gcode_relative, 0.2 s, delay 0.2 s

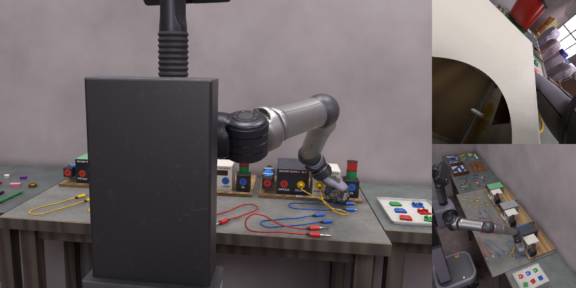R 551 -433 -2, 17 -2 -98, -14 -99 0, 0, tips 14 33 90, 16 42 91, 6 37 57, -8 35 50. Base. Camera -902 -234 469, 97 14 -19, 14 -99 1

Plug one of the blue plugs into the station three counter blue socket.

G91 G1 X-10.1 Y-0.7 Z0.1 A0.0 B0.0 C0.0 S0.1
